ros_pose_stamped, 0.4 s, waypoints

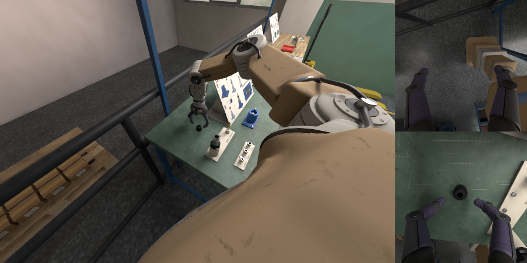R 438 -423 905, 0 0 -100, -94 -35 0, 57, tips 0 -40 146, 0 34 146. L 233 335 1226, 0 0 -100, 0 -100 0, 126, tips 0 75 146, 0 -74 147. Base. Head -44 50. Camera 71 -54 1459, 46 -45 -77, -70 -72 0
right_pose: {position: {x: 0.4376, y: -0.4230, z: 0.9055}, orientation: {x: 0.822, y: -0.570, z: 0.001, w: 0.002}}
right_gripper: {position: 0.0568}
right_thumb: {thumb_x: 0.0000, thumb_y: -0.0396, thumb_z: 0.1461}
right_index: {index_x: 0.0000, index_y: 0.0338, index_z: 0.1465}
left_pose: {position: {x: 0.2332, y: 0.3355, z: 1.2264}, orientation: {x: 1.000, y: 0.000, z: -0.001, w: 0.000}}
left_gripper: {position: 0.1261}
left_thumb: {thumb_x: 0.0000, thumb_y: 0.0746, thumb_z: 0.1460}
left_index: {index_x: 0.0000, index_y: -0.0741, index_z: 0.1465}
base: {forward: 0.0000, left: 0.0000, turn_left: 0.000}
head: {pan: -0.773, tilt: 0.871}

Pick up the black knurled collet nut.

right_pose: {position: {x: 0.4412, y: -0.4264, z: 0.8925}, orientation: {x: 0.821, y: -0.570, z: 0.001, w: 0.002}}
right_gripper: {position: 0.0397}
right_thumb: {thumb_x: 0.0000, thumb_y: -0.0297, thumb_z: 0.1458}
right_index: {index_x: 0.0000, index_y: 0.0251, index_z: 0.1464}
left_pose: {position: {x: 0.2333, y: 0.3353, z: 1.2264}, orientation: {x: 1.000, y: 0.000, z: 0.000, w: 0.000}}
base: {forward: 0.0002, left: 0.0000, turn_left: 0.001}
head: {pan: -0.772, tilt: 0.871}
